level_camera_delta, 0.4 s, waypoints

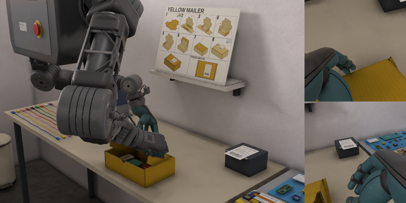R -2 528 1169, 2 80 60, 100 -6 5, 12, tips 16 32 124, 24 59 126, 7 58 125, -10 40 66. L -31 561 1356, -12 80 -58, -62 -52 -59, 96, tips 15 13 122, 24 -106 124, 7 -106 125, -10 -40 66. Base. Camera 1440, 0 29 96, 100 1 0

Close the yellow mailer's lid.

R490500494490465493490t500507499i500494499m500495499r500500499 L491516491523500476500t499495502i500500500m500500500r500500499 B500500500
